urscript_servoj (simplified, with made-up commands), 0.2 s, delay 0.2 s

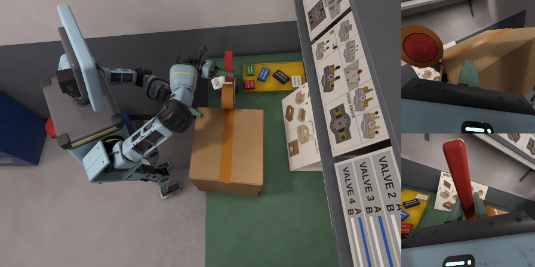R joints 130 11 -118 89 -135 102 -104, 614 -164 1277, 75 -64 -16, -45 -68 57, 23. L joints 58 5 -64 110 13 -37 2, 418 -201 1156, 47 -88 -3, -77 -39 -51, 0. Torso joints 503. Base. Camera 286 -746 2171, 8 41 -91, 87 -47 -13
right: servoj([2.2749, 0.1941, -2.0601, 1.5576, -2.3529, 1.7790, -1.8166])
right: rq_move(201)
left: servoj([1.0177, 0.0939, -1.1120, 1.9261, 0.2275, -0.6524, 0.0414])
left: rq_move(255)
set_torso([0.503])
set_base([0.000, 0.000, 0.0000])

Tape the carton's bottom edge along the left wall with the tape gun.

right: servoj([2.2975, 0.2195, -2.0609, 1.5911, -2.3478, 1.7844, -1.8309])
right: rq_move(255)
left: servoj([1.0174, 0.0947, -1.1152, 1.9182, 0.2259, -0.6640, 0.0402])
set_base([0.000, 0.000, 0.0001])
